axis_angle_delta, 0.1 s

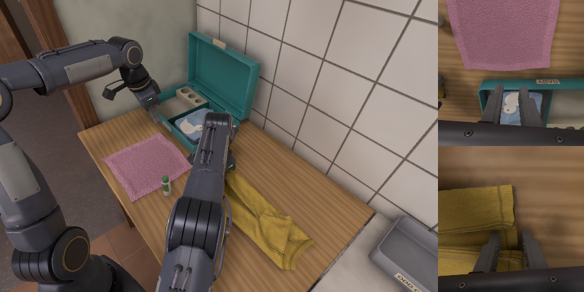R 520 197 14, 0 -4 -100, -5 100 -4, 30. L 442 423 170, 20 -3 -98, 12 99 0, 20. Base. Camera 182 -180 670, 47 53 -71, 77 -64 3

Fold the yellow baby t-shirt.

right position: 0.0 0.0 -0.2; gripper: 2.7
left position: 0.0 0.0 0.0
base: 0.0 0.0 0.0
